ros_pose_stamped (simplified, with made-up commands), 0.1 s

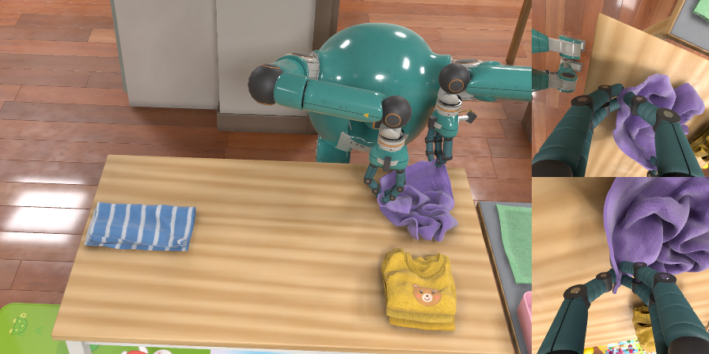R 508 -26 861, 8 2 -100, 22 97 4, 0, tips 0 -9 146, 12 7 146, -12 6 147. L 372 124 859, 9 0 -100, 96 26 9, 0, tips 0 12 145, 12 -3 148, -12 -5 147. Base. Camera 1680 -295 1993, -73 -1 -68, -3 100 2
right_pose: {position: {x: 0.5084, y: -0.0260, z: 0.8607}, orientation: {x: 0.112, y: 0.993, z: 0.015, w: 0.038}}
right_gripper: {position: 0.0000}
right_thumb: {thumb_x: 0.0000, thumb_y: -0.0087, thumb_z: 0.1455}
right_index: {index_x: 0.0115, index_y: 0.0070, index_z: 0.1456}
right_middle: {middle_x: -0.0115, middle_y: 0.0062, middle_z: 0.1471}
left_pose: {position: {x: 0.3716, y: 0.1243, z: 0.8586}, orientation: {x: 0.607, y: 0.794, z: 0.030, w: 0.036}}
left_gripper: {position: 0.0000}
left_thumb: {thumb_x: 0.0000, thumb_y: 0.0116, thumb_z: 0.1454}
left_index: {index_x: 0.0115, index_y: -0.0030, index_z: 0.1475}
left_middle: {middle_x: -0.0115, middle_y: -0.0049, middle_z: 0.1469}
base: {forward: 0.0000, left: 0.0000, turn_left: 0.000}

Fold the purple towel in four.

right_pose: {position: {x: 0.5056, y: -0.0352, z: 0.8821}, orientation: {x: 0.165, y: 0.985, z: 0.018, w: 0.056}}
right_thumb: {thumb_x: 0.0000, thumb_y: 0.0010, thumb_z: 0.1414}
right_index: {index_x: 0.0115, index_y: 0.0014, index_z: 0.1435}
right_middle: {middle_x: -0.0115, middle_y: -0.0031, middle_z: 0.1431}
left_pose: {position: {x: 0.3769, y: 0.1219, z: 0.8810}, orientation: {x: 0.607, y: 0.792, z: 0.041, w: 0.051}}
left_thumb: {thumb_x: 0.0000, thumb_y: 0.0011, thumb_z: 0.1410}
left_index: {index_x: 0.0115, index_y: 0.0076, index_z: 0.1424}
left_middle: {middle_x: -0.0115, middle_y: 0.0029, middle_z: 0.1433}
base: {forward: 0.0001, left: 0.0000, turn_left: 0.000}
